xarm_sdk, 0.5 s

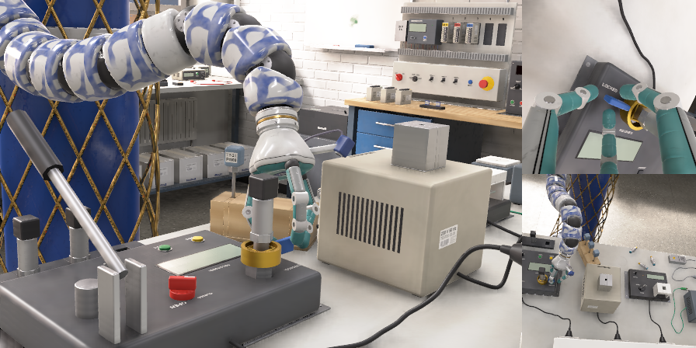R 543 485 96, 47 13 -87, 68 -69 26, 32, tips 0 -24 146, 21 12 146, -21 12 146. Camera 1370 432 375, -97 1 -23, 0 100 3
arm.set_servo_cartesian([542.9, 485.0, 95.8, 163.5, -24.4, 51.4])
arm.set_gripper_position(190)
arm.move_thumb(0.0, -23.8, 146.4)
arm.move_index(20.7, 11.9, 146.4)
arm.move_middle(-20.8, 12.0, 146.4)

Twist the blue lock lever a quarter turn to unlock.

arm.set_servo_cartesian([543.5, 483.9, 92.9, 163.5, -24.4, 51.4])
arm.set_gripper_position(143)
arm.move_thumb(0.0, -19.8, 146.4)
arm.move_index(16.8, 9.9, 146.4)
arm.move_middle(-16.8, 10.0, 146.4)
